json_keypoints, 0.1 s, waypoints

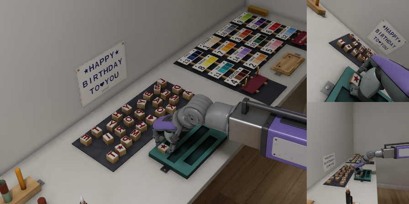R 688 175 832, 0 0 -100, 99 13 0, 13, tips 15 23 122, 16 68 123, 7 33 71, -7 28 64, -17 31 57. Base. Camera 38 776 1743, 58 -51 -64, -67 -74 -2
{"arm": {"points": [687.1, 174.6, 952.2, 671.3, 172.9, 832.1, 703.8, 177.3, 832.3], "thumb": [15.1, 22.5, 121.9], "index": [15.5, 68.1, 123.0], "middle": [6.7, 32.5, 70.8], "ring": [-7.4, 28.5, 64.4], "little": [-17.4, 30.9, 57.1]}, "base": [0.0, 0.0, 0.000]}

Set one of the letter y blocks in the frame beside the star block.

{"arm": {"points": [687.7, 174.9, 955.2, 669.6, 172.2, 835.1, 706.5, 177.7, 835.2], "thumb": [16.0, 20.8, 121.9], "index": [15.3, 72.9, 123.1], "middle": [6.8, 34.5, 76.8], "ring": [-8.3, 27.5, 69.4], "little": [-17.4, 30.9, 62.1]}, "base": [-0.5, 0.6, 0.000]}
